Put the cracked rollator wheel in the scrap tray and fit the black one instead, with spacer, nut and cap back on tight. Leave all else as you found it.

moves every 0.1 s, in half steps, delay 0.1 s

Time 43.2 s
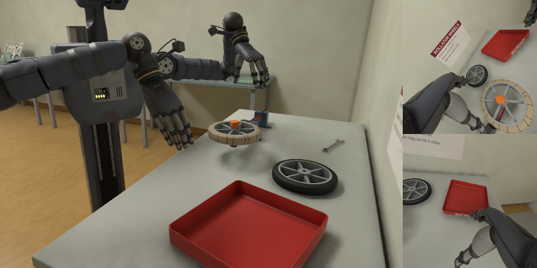C520 R490559423519589542548529417096t515488623i521606624m504606625r487607622l472604602e393528396 L543542493500600500446500584096t515512623i521394624m504394625r487393622l472396602e535543576

R513494565567526489500e484496495
R513486565572530491500e482494495
R511476561578536494500e480494495
R512466553586542500500e474500493
R514458541592546506500e478496495
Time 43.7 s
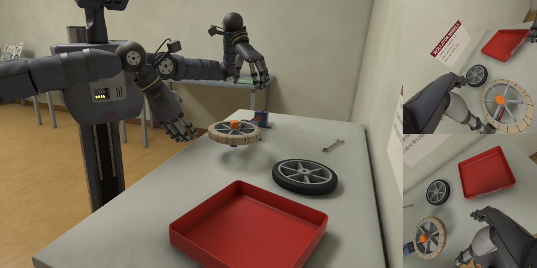C520 R494555440541549577533570437096t515488623i521606624m504606625r487607622l472604602e389527395 L543542493500600500446500584096t515512623i521394624m504394625r487393622l472396602e535543576

R517452525598552511500e476496495
R518450509603556515500e474496495
R519450489607558519500e472496495
R522454465611560523500e470498495
R521460445613562525500e474494497
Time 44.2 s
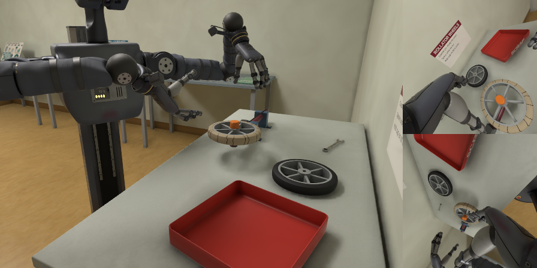C520 R500540445579484560509599514096t515488623i521606624m504606625r487607622l472604602e383526394 L543542493500600500446500584096t515512623i521394624m504394625r487393622l472396602e535543576

R517470429615562527500e472494497
R514474413617562526500e470494497
R509474404615562521500
R499472400609562515500
R489468399604560509500
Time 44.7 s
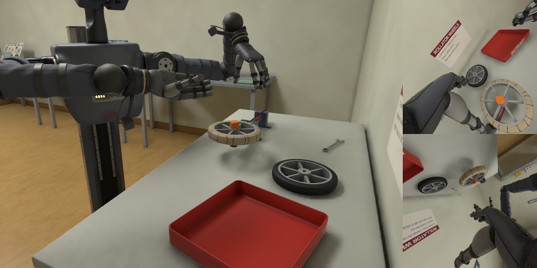C520 R505531420596484478526537589096t515488623i521606624m504606625r487607622l472604602e375523393 L543542493500600500446500584096t515512623i521394624m504394625r487393622l472396602e535543576

R479472399596558507500
R469484398592558504500
R457500404586560504500e472484503
R446514411582560506500e468486502
R438524421576558506500e470480505
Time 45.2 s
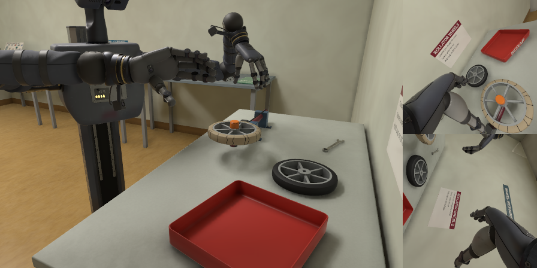C520 R497528391568533435573464558096t515488623i521606624m504606625r487607622l472604602e368517394 L543542493500600500446500584096t515512623i521394624m504394625r487393622l472396602e535543576

R431530433572556505500e470478507
R426536448568556505500e472482507
R426538460562554507500e474482507
R425536472558550509500e476484507
R427536485552546508500e478486507
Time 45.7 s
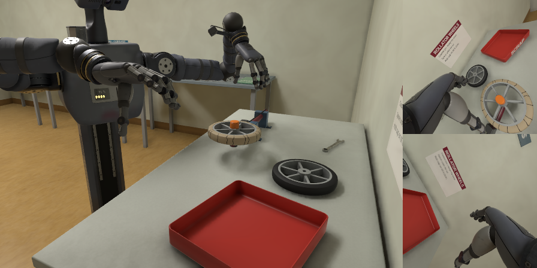C520 R476538374532578447586453482096t515488623i521606624m504606625r487607622l472604602e359512396 L543542493500600500446500584096t515512623i521394624m504394625r487393622l472396602e535543576

R430534495548544508500e480486507
R436528503544540510500e482490505
R440526507538536510500e484490505
R447522510532532510500e486490505
R453518510528526509500e488492505
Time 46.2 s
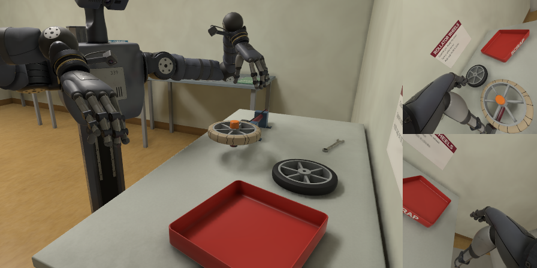C520 R456548374510597479571478433096t515488623i521606624m504606625r487607622l472604602e353509397 L543542493500600500446500584096t515512623i521394624m504394625r487393622l472396602e535543576

R459516510524522507500e488494505
R467510510518518507500
R476508509514514507500
R484504505510510504500
R492502502
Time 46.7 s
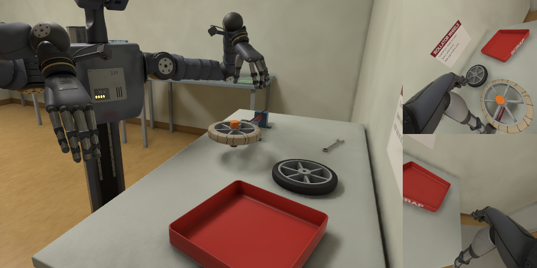C520 R445552378500600499555499417096t515488623i521606624m504606625r487607622l472604602e350508399 L543542493500600500446500584096t515512623i521394624m504394625r487393622l472396602e535543576

hold
hold
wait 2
L498502500500502500500
L498502498502506500500
L496504496504508500500
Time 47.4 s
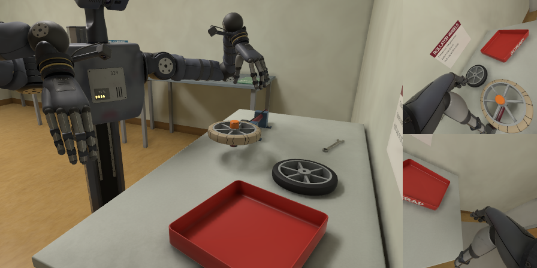C520 R445552378500600500554500416096t515488623i521606624m504606625r487607622l472604602e350508399 L543542492500600501447499585096t515512623i521394624m504394625r487393622l472396602e535542576

L494506496504510502500e502500496
L492508494504514502500e504506490
L492510492506518502500e504500492
L492510492506520502500e504498492
L490510492506522500500e504500492
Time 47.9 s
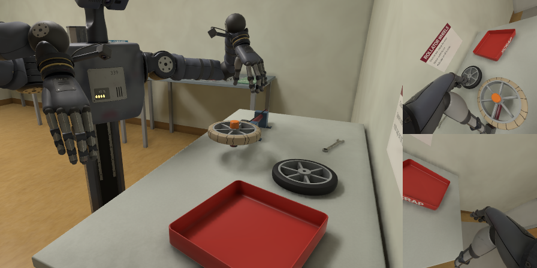C520 R445552378500600500554500416096t515488623i521606624m504606625r487607622l472604602e350507399 L541544491499600505459494591096t515512623i521394624m504394625r487393622l472396602e535542575

L488512489508526502500e506498490
L488512489508528502500e507496488
L488512489508530502500e506496490
L486512489506532502500e507498488
L486512489506532502500
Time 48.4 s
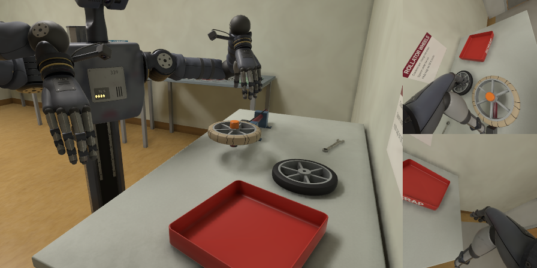C520 R445552378500600500554500416096t515488623i521606624m504606625r487607622l472604602e350507399 L538547489499599513484487598096t515512623i521394624m504394625r487393622l472396602e537541572

L486512489506534502500e507492488
L488512489506534502500e506490490
L488512489504534504500e507490488
L490510492504536504500e506490490
L490508492502536504500e507488488
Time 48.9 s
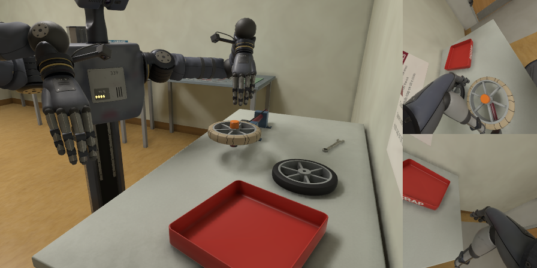C520 R445553378500600500554500416096t515488623i521606624m504606625r487607622l472604602e350508399 L535551486502598518517482597096t515512623i521394624m504394625r487393622l472396602e539539569

L490508494500534504500e504486492
L492508494500534504500e504484496
L494508494500532504500e504484494
L494508496498532504500e504486494
Re500502500 L496506496498530504500e502484496
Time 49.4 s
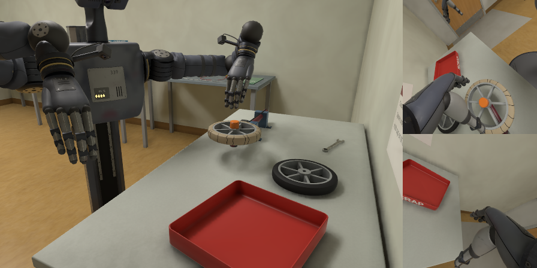C520 R445552378500600500554500416096t515488623i521606624m504606625r487607622l472604602e350507399 L533553484504598517548483586096t515512623i521394624m504394625r487393622l472396602e540535566

L498504496496528504500e502484496
Re500496502 L500504498496526504500e500486498
Re502498502 L500506498496524504500e500484500
L502502498494522504500
Re500500500 L502502498494520504500e500488500
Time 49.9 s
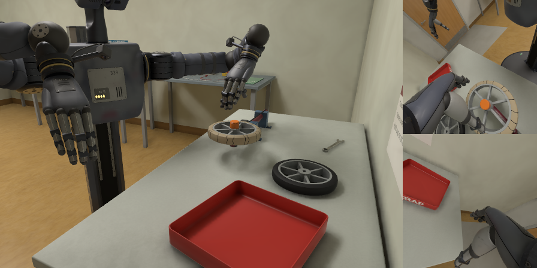C520 R445553378500600500554500416096t515488623i521606624m504606625r487607622l472604602e350507399 L533554483505599512569488571096t515512623i521394624m504394625r487393622l472396602e541531565

L502504500494518506500
Re500500500 L504502500494516504500e498486504
L504502500494514504500
L504500500494512504500e496490506
L504502500494510504500
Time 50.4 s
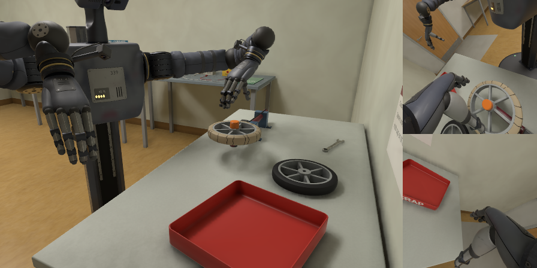C520 R445553378500600500554500416096t515488623i521606624m504606625r487607622l472604602e350507399 L533555482501600505581496559096t515512623i521394624m504394625r487393622l472396602e540527565

L504500500494508502500
L504502502496508502500e498494502
L502500502498506502500
L500498500498504500500
L500500500498502500500
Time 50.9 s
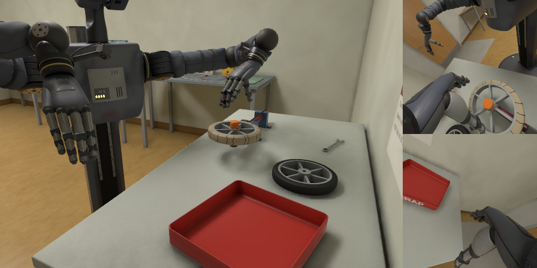C520 R445552378500600500554500416096t515488623i521606624m504606625r487607622l472604602e350507399 L534555483500600501584500554096t515512623i521394624m504394625r487393622l472396602e540526566

hold
hold
L500500500t500493501i500507501m500508500r500508500l500505503
Lt500489501i500512501m500512500r500512500l500509505
Lt500488501i500513501m500512500r500512500l501509504
